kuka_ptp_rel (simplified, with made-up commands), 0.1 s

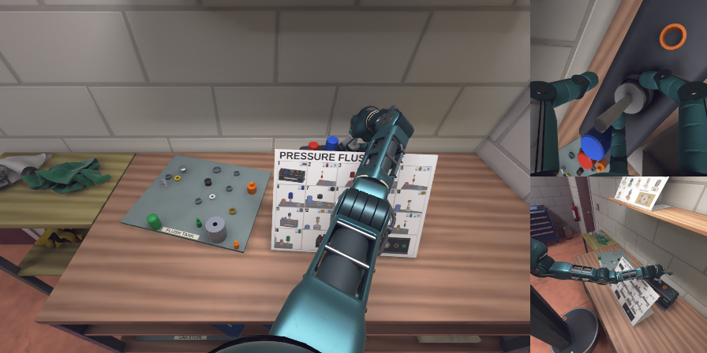R joints 31 69 37 43 -48 136, 765 -301 176, 50 1 -86, -86 -2 -50, 55, tips 0 -35 153, 31 18 152, -31 18 153. Torso joints 583. Base. Camera 112 0 651, 71 0 -70, 0 -100 0

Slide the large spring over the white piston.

PTP_REL {A1 0.01, A2 0.67, A3 0.78, A4 -0.81, A5 -1.08, A6 1.26}
GRIP(54.9)
